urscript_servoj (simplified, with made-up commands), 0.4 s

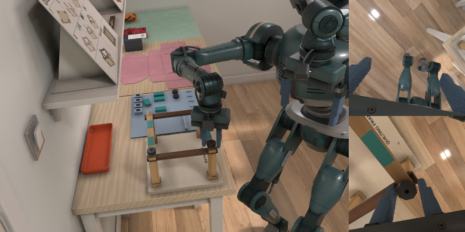R joints 90 25 -80 92 91 -100 -146, 471 -76 161, 0 0 -100, -55 84 0, 35. L joints 144 33 -119 79 -48 103 -141, 450 214 398, 0 0 -100, 0 -100 0, 110. Torso joints 338. Base. Camera 1086 547 840, -51 -66 -55, -76 65 -8
right: servoj([1.5768, 0.4323, -1.4007, 1.6072, 1.5849, -1.7471, -2.5460])
right: rq_move(174)
left: servoj([2.5150, 0.5806, -2.0795, 1.3806, -0.8456, 1.8000, -2.4601])
left: rq_move(0)
set_torso([0.338])
set_base([0.000, 0.000, 0.0000])

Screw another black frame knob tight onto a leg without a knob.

right: servoj([1.5752, 0.4318, -1.3986, 1.6070, 1.5832, -1.7487, -2.6019])
right: rq_move(255)
set_base([0.000, 0.000, -0.0001])
